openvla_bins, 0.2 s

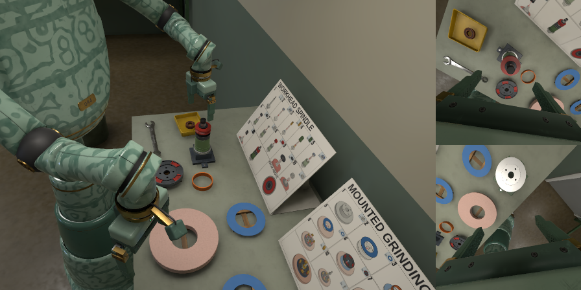R -139 194 571, -6 74 67, -39 60 -70, 110. L -60 -126 1007, -5 74 67, 59 56 -58, 110. Base. Camera 811, 6 -74 -67

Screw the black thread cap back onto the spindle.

128 128 128 128 128 128 255 100 124 112 128 128 128 255 128 128 128
